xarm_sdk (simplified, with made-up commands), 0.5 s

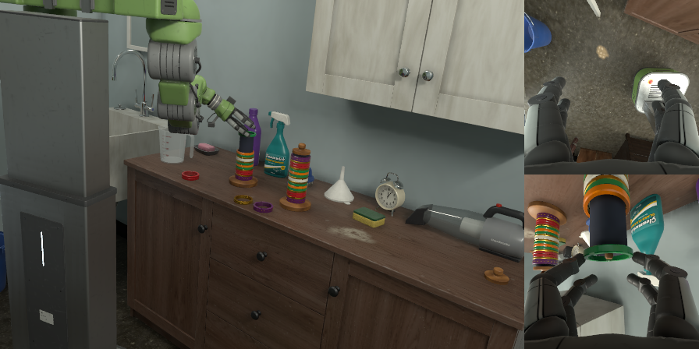R 702 -152 226, 42 -72 -56, 87 50 1, 66, tips 18 -45 147, 18 37 147, -18 32 146, -18 -31 146. L 364 478 59, 0 0 -100, 0 -100 0, 126, tips 18 74 147, 18 -74 147, -18 -74 147, -18 74 147. Base. Camera -987 -876 646, 89 34 -31, 39 -92 9
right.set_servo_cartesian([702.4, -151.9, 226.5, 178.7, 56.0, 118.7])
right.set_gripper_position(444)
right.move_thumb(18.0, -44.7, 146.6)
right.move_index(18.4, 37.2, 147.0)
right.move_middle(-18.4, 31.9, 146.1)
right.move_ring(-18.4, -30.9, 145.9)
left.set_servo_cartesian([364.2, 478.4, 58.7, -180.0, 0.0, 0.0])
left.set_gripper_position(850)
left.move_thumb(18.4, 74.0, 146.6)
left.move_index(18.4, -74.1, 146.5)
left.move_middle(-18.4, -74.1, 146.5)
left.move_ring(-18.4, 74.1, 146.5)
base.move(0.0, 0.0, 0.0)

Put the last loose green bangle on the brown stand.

right.set_servo_cartesian([702.7, -151.3, 168.4, 178.7, 55.9, 118.8])
right.set_gripper_position(341)
right.move_thumb(18.0, -41.0, 146.5)
right.move_index(18.4, 31.3, 145.8)
right.move_middle(-18.4, 31.5, 145.9)
right.move_ring(-18.4, -30.3, 146.0)
left.set_servo_cartesian([364.3, 478.3, 58.6, -179.9, 0.0, 0.0])
base.move(-0.2, -0.2, 0.0)
